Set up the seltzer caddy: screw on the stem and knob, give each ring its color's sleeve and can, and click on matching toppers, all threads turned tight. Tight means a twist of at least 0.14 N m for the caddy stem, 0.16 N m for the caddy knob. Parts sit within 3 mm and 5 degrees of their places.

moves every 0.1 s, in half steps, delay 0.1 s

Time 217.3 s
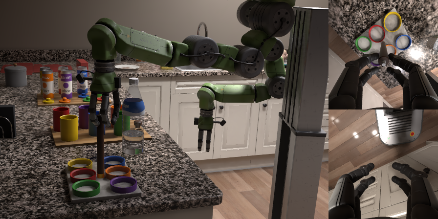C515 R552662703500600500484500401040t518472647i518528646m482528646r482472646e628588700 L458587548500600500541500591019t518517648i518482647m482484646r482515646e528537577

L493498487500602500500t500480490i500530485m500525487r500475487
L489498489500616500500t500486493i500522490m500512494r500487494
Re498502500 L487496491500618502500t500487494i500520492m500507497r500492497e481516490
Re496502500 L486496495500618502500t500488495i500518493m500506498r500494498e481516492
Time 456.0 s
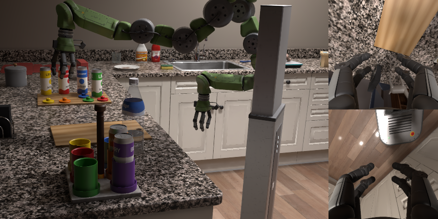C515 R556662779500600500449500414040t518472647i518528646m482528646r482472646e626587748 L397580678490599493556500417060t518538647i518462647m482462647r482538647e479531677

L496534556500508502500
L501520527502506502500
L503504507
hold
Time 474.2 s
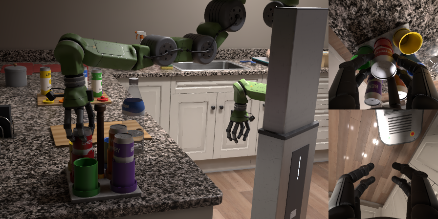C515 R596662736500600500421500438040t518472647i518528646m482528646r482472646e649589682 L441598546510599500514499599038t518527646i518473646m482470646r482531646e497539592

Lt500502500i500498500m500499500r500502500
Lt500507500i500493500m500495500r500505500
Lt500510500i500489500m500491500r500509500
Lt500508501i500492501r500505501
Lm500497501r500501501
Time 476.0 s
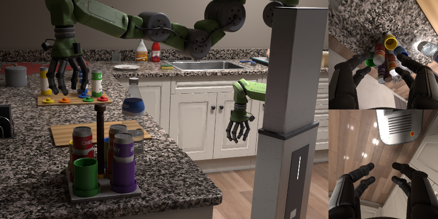C515 R596662736500600500421500438040t518472647i518528646m482528646r482472646e649589682 L429563560506600497554500584060t518538647i518462647m482462647r482538647e491520599

L458468617507566505500e483492554
L463480621507566503500e486498555
L469486623507564503500e486500555
L474488625504564501500e488500557
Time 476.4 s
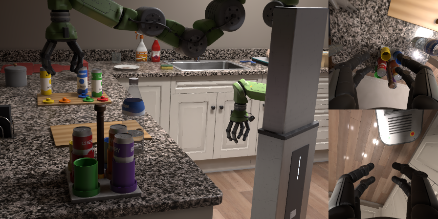C515 R596662736500600500421500438040t518472647i518528646m482528646r482472646e649588682 L420555584501600499587499549060t518538647i518462647m482462647r482538647e487517611

L478486626502564502500e490496559
L482480625500566500500e489492561
L486476626498566500500
L488476624496564501500
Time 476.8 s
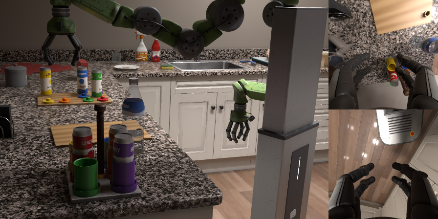C515 R596662736500600500421500438040t518472647i518528646m482528646r482472646e649588682 L413552613500600499600500498060t518538647i518462647m482462647r482538647e485516627

L486478626494564501500
L486482626491564504500
L482492625491564506500e493504572
L478504624491564508500e494506570
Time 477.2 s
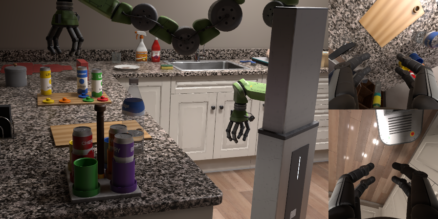C515 R596662736500600500421500438040t518472647i518528646m482528646r482472646e649588682 L410548637498600495591499458060t518538647i518462647m482462647r482538647e483515638

Re500500500 L471524621490562510500e492520569
Re500498500 L466544616490562512500e489544565
L464570602492560514500
L467592585496558513500
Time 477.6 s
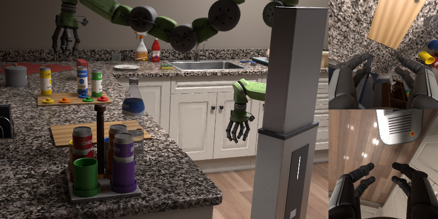C515 R596662736500600500421500438040t518472647i518528646m482528646r482472646e650588682 L403553662489599490562499422060t518538647i518462647m482462647r482538647e481519653

L475608562498552511500
L485612539498546511500
L493596519499534508500
L499570506501522504500
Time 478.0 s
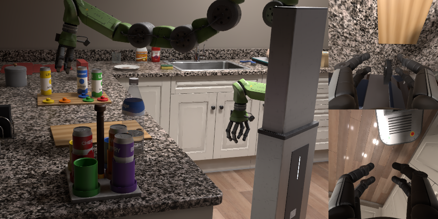C515 R596662736500600500421500438040t518472647i518528646m482528646r482472646e650588682 L397574677478597493528500404060t518538647i518462647m482462647r482538647e481535659

L502536500500510502500
hold
hold
L504498499
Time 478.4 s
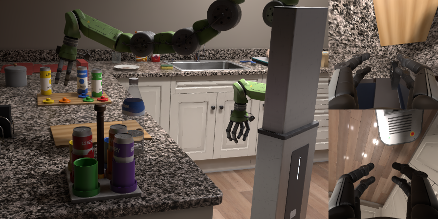C515 R596662736500600500421500438040t518472647i518528646m482528646r482472646e650588682 L396584678476597496518500402060t518538647i518462647m482462647r482538647e483542659

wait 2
L504496497
hold
L504498497
hold
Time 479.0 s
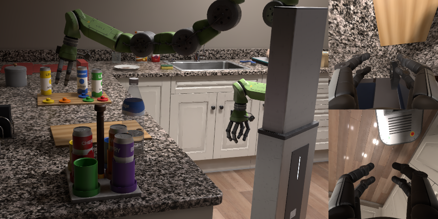C515 R596662736500600500421500438040t518472647i518528646m482528646r482472646e650588682 L396584678476597496519500402060t518538647i518462647m482462647r482538647e483542659

hold
hold
L504496499 B501499500
B505498500
B510496500
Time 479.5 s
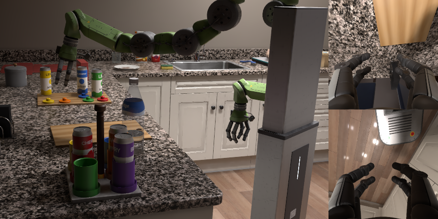C515 R596662737500600501421500438040t518472647i518528646m482528646r482472646e650588682 L396584678476597496519500402060t518538647i518462647m482462647r482538647e483542659

B516493500
B521490500
B527488501
B532486501
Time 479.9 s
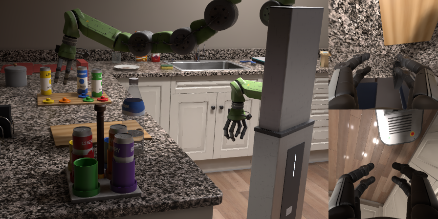C515 R593662744500600501421500438040t518472647i518528646m482528646r482472646e647588688 L394584685476597496519500402060t518538647i518462647m482462647r482538647e481542665

B536483500
B540481500
B544480501
B548479501
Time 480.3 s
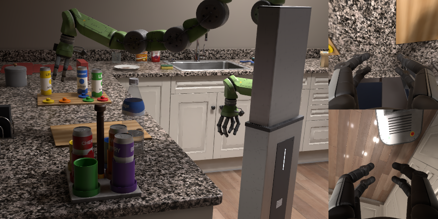C515 R587662760500600500422500438040t518472647i518528646m482528646r482472646e641588704 L387584701476597496519500402060t518538647i518462647m482462647r482538647e475542680

B551477500
B554475500
B556474501
B559473501
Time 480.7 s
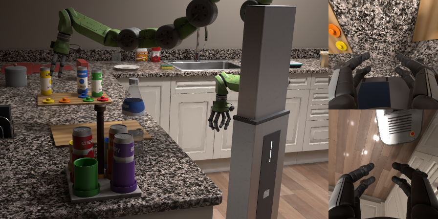C515 R578662782500600500422500438040t518472647i518528646m482528646r482472646e633588725 L379584723476597496519500402060t518538647i518462647m482462647r482538647e467542701

B560473501
B560473501
B560473501
B560473500
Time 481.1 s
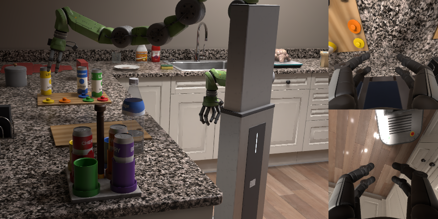C515 R566662812500600500422500438040t518472647i518528646m482528646r482472646e620588758 L367584752476597495519500402060t518538647i518462647m482462647r482538647e454542733

B559473500
B558473501
B557474501
B554476501
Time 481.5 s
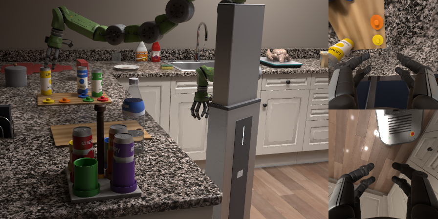C515 R557662834500600500422500437040t518472647i518528646m482528646r482472646e613588777 L359584773476597495519500402060t518538647i518462647m482462647r482538647e447542752

B551477500
B548478501
B544480501
B540482501
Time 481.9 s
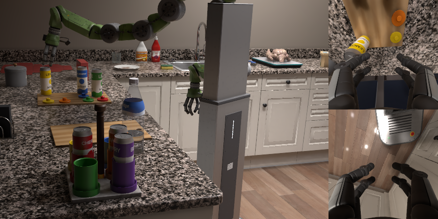C515 R549663856500600500422500437040t518472647i518528646m482528646r482472646e604588799 L350584795476597495520500402060t518538647i518462647m482462647r482538647e438542774

B536484500
B531486500
B526488500
B521490500
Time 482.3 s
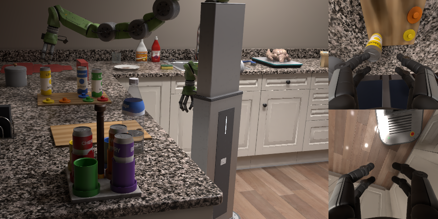C515 R543663871500600500422500437040t518472647i518528646m482528646r482472646e598588815 L344584810476597495520500402060t518538647i518462647m482462647r482538647e432542790

B516492500
B510495500
B505498500
hold
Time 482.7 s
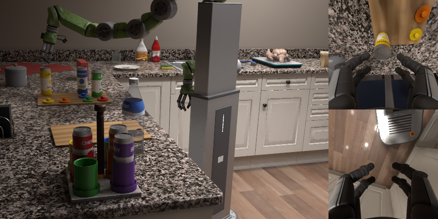C515 R541663877500600500422500437040t518472647i518528646m482528646r482472646e595588822 L342584816476597495520500402060t518538647i518462647m482462647r482538647e429542797

hold
hold
hold
hold
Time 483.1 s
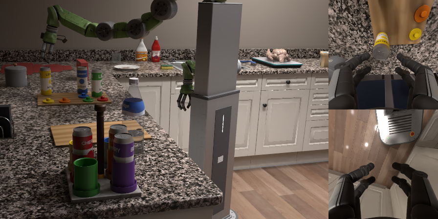C515 R541662876500600501422500437040t518472647i518528646m482528646r482472646e595588823 L342584815476597495520500402060t518538647i518462647m482462647r482538647e429542797

L499514508
L496526511498498502500
L497520507
hold
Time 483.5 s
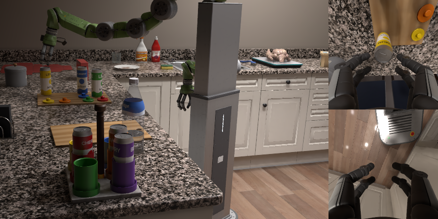C515 R540662877500600500422500437040t518472647i518528646m482528646r482472646e595588823 L341588817476597494521499402060t518538647i518462647m482462647r482538647e429542798

L504498499
hold
hold
hold
hold
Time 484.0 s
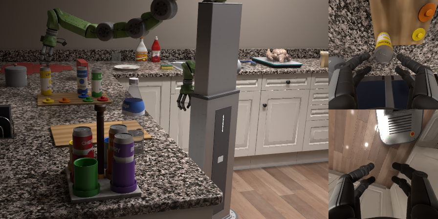C515 R540662877500600500422500437040t518472647i518528646m482528646r482472646e595588823 L341588817476597495521500402060t518538647i518462647m482462647r482538647e429543798

L504498501
hold
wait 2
L504514497
L505532495502500500500
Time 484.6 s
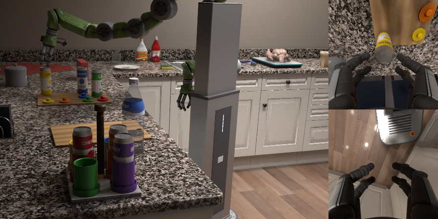C515 R540662877500600500422500437040t518472647i518528646m482528646r482472646e595588823 L341588817475597495521500402060t518538647i518462647m482462647r482538647e429543798

L505546495
L504544497
L502536500
L502526502
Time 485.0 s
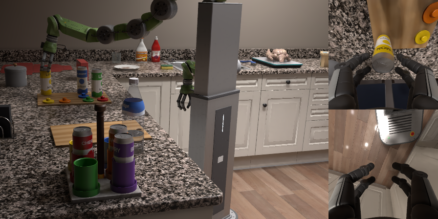C515 R540662877500600500422500437040t518472647i518528646m482528646r482472646e595588823 L341599816476597495521500402060t518538647i518462647m482462647r482538647e430547798

L502512502
hold
L504498499
hold
hold
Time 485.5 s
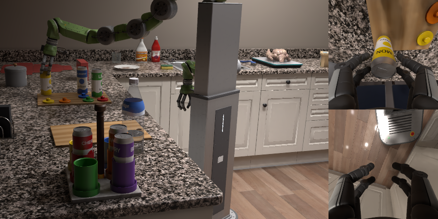C515 R540662877500600500422500437040t518472647i518528646m482528646r482472646e595588823 L341601816476597495521500402060t518538647i518462647m482462647r482538647e430547798

hold
Lt500494500i500506500m500506500r500494500
Lt500489500i500511500m500511500r500489500
Lt500488500i500512500m500512500r500488500
Lt500497499i500504499m500504499r500496499
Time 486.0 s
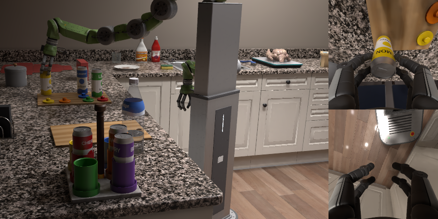C515 R540662877500600500422500437040t518472647i518528646m482528646r482472646e595588823 L341601816476597495521500402045t518530647i518469647m482469647r482531647e430548798

Lt500493498i500512497m500512497r500487497
Lt500485495i500523492m500524492r500476492
Lt500480493i500528490m500530489r500469489
hold
Lt500483494
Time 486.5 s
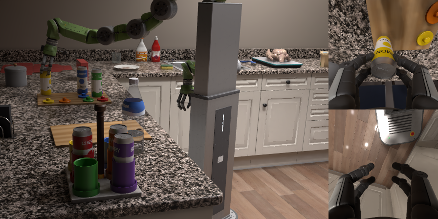C515 R540662877500600500422500437040t518472647i518528646m482528646r482472646e595588823 L341601816476597495521500402037t519526646i518473646m482472646r482529646e430548798

hold
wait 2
L506482497
L509468490500498500500
L517462471500492500500
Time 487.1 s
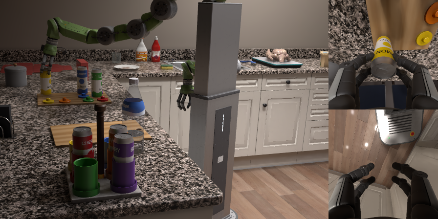C515 R540662877500600500422500437040t518472647i518528646m482528646r482472646e595588823 L341598816476597495521500402036t519526645i518473646m482472646r482529646e430548797

L531464446500484500500
L547466417500474498500
L556464397500468498500
L560468386500464498500
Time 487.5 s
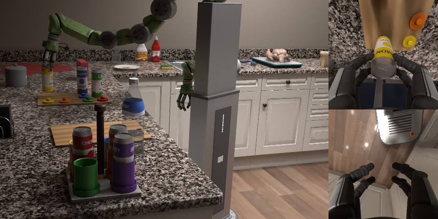C515 R540662877500600500422500437040t518472647i518528646m482528646r482472646e595588823 L348593803477597492534500406036t519526645i518473646m482472646r482529646e434552793

L560470384501464496500
L559472382501462496500
L558474385501460496500e524508451
Re500500502 L557476383501458496500e526500451
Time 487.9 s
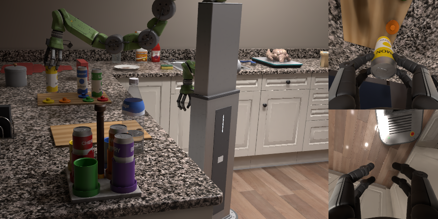C515 R540662877500600500422500437040t518472647i518528646m482528646r482472646e595588823 L360587779481598488557501418036t519526645i518473646m482472646r482529646e441557782

Re502500502 L557476381501458496500e530480452
Re502500502 L557478379501458496500e534468452
Re500502502 L557478381502456498500e533466454
Re498502502 L557480381502456498500e531466454
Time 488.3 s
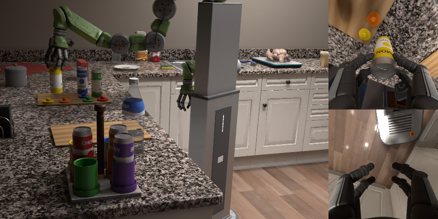C515 R540662877500600500422500437040t518472647i518528646m482528646r482472646e595588823 L371583754488598485579501439036t519526645i518473646m482472646r482529646e448555772

Re500500502 L557480381500456498500e527470455
Re500500502 L557482381500456498500e523474456
Re500500498 L557482383500454498500e521472456
L560482384500454500500e517478457
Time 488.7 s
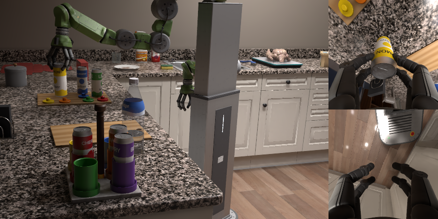C515 R540662877500600500422500437040t518472647i518528646m482528646r482472646e595588823 L382580729494598483594501467036t519526645i518473646m482472646r482529646e454549762

L560480384498454500500e513482455
Re500498502 L558480385496456501500e510480454
L557482383496456499500e503480449
L553480383496458499500t499484495i501526491m501528490r501470489e497480444
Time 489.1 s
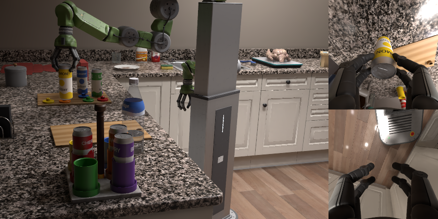C515 R540662877500600500422500437040t518472647i518528646m482528646r482472646e595588823 L394577704499598481600501500036t519526645i518473646m482472646r482529646e457544753

L547478383496458499500i501526491m501528490r501470489e494476438
L542478379496460501500i501526491m501528490r501470489e491468433
L538478378496462501500i501526491m501528490r501470489
L534476379496466501500i501526491m501528490r501470489
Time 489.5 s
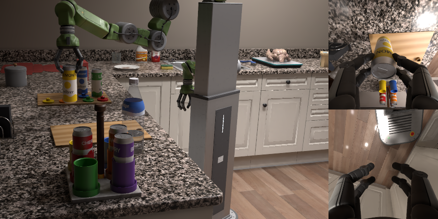C515 R540662876500600500422500437040t518472647i518528646m482528646r482472646e595588823 L404574679506598481596500530036t519526646i518473646m482472646r482529646e456539740

L532476379496472501500i501526491m501528490r501470489
L529476384496478501500i501526491m501528490r501470489
L526480392496484501500i502526491m501528490r501470489e490456427
L520486415496488501500i502526491m502528490r502470489e492464442
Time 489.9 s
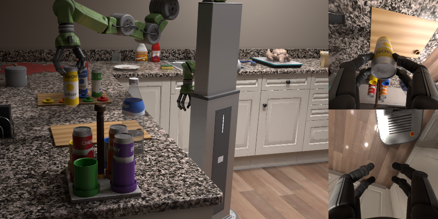C515 R540662876500600500422500437040t518472647i518528646m482528646r482472646e594588823 L410571653511598482588499548036t519526646i518473646m482472646r482529646e454528723

Re502504502 L513492443i502526491m502528490r502470489e495474458
L504492475498498500500i502526491m502528490r502470489
L501494496i502526491m502528490r502470489
Li502526491m502528490r502470489
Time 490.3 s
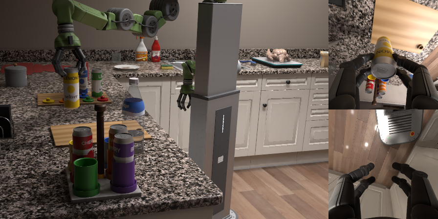C515 R541662876500600501422500437040t518472647i518528646m482528646r482472646e594589823 L413570642512598482585499552036t519526646i518473646m482472646r482529646e453522714

Li502526491m502528490r502470489
L499496504498500500500i502526491m502528490r502470489
Li502526491m502528490r502470489
Li502526491m502528490r502470489 B498501500
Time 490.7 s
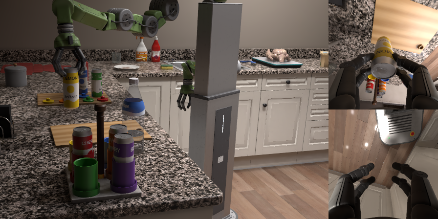C515 R540662876500600500422500437040t518472647i518528646m482528646r482472646e595589823 L413570642512597481585500552036t519526646i518473646m482472646r482529646e452522714

Li502526491m502528490r502470489 B491505500
Li502526491m502528490r502470489 B480511500
Li502526491m502528490r502470489 B470517500
Li502526491m502528490r502470489 B461522500
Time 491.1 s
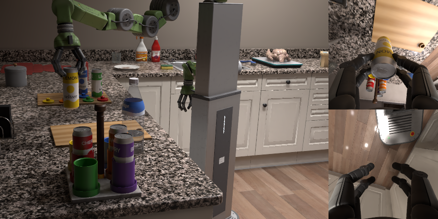C515 R542663870500600500422500437040t518472647i518528646m482528646r482472646e597589815 L414569636512597480585500552036t519526646i518473646m482472646r482529646e455522706

Li502526491m502528490r502470489 B453526501
Li502526491m502528490r502470489 B447529501
Li502526491m502528490r502470489 B443531501
Li502526491m502528490r502470489 B441532500
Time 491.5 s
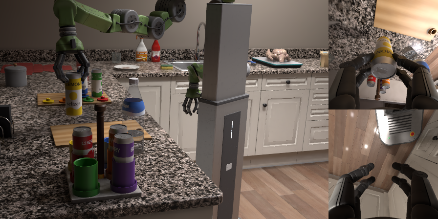C515 R549662848500600501422500437040t518472647i518528646m482528646r482472646e602588798 L422570614512597481585500553036t519526646i518473646m482472646r482529646e460522689

Li502526491m502528490r502470489 B441532500
Li502526491m502529490r502470489 B443532500
Li502526491m502529490r502470489 B446530501
Li502526490m502528489r502470488 B451527501
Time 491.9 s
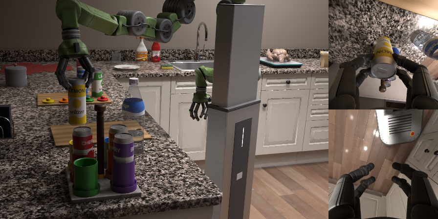C515 R557662822500600501422500437040t518472647i518528646m482528646r482472646e610589771 L430570587512597481585500552036t519526646i518473646m482472646r482529646e469522662

Li502526490m502528489r502470488 B457523500
Li502526491m502528490r502470489 B466519500
Li502526491m502528490r502471489 B476514500
Li502526491m502528490r502471489 B486508500
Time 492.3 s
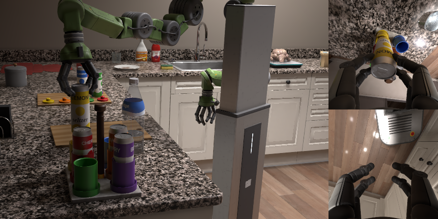C515 R563662803500600501422500437040t518472647i518528646m482528646r482472646e617589751 L436570567512598481585500553036t519526646i518473646m482472646r482529646e475522642

Li503526491m502528490r502470489
Li503526491m503528490r503470489
Li503526491m503528490r503470489
Li503526490m503528490r503471489
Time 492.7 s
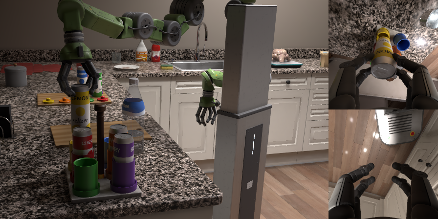C515 R563662801500600500422500437040t518472647i518528646m482528646r482472646e617589747 L436570567512597481585500553036t519526646i518473646m482472646r482529646e476523639

Li503526490m503528490r503471489
Li503526491m503528490r503470489
Li503526491m503528490r503470489
L503494504i503526490m503528490r503470489
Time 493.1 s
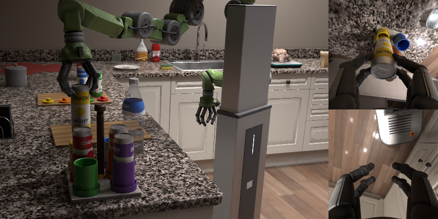C515 R564662801500600501422500437040t518472647i518528646m482528646r482472646e618589747 L436570566512597481585500553036t519526646i518473646m482472646r482529646e476522638

Lt498485495i503526490m503528490r503470489
Li503526490m503528490r503470489
L501496506i503526491m503528490r503470489
L499508504i503526491m503528490r503470489
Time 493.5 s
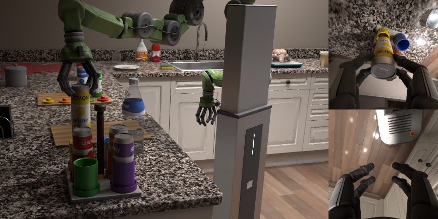C515 R564662801500600500422500437040t518472647i518528646m482528646r482472646e618589747 L436570566512597481585500553036t518526646i518473646m482472646r482529646e476522638

L493522507i503526491m503528490r503470489
L493520507i503526491m503528490r503470489
Li503526491m503528490r503470489
Li503526491m503528490r503470489
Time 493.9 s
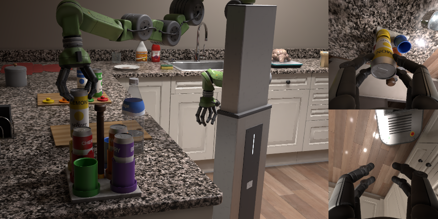C515 R564662801500600501422500437040t518472647i518528646m482528646r482472646e618589747 L435574567512597481585500553036t518526646i518473646m482472646r482529646e475524639

Li503526490m503528490r503470489
Li503526490m503528490r503470489
Li503526491m503528490r503470489
Li503526491m503528490r503470489
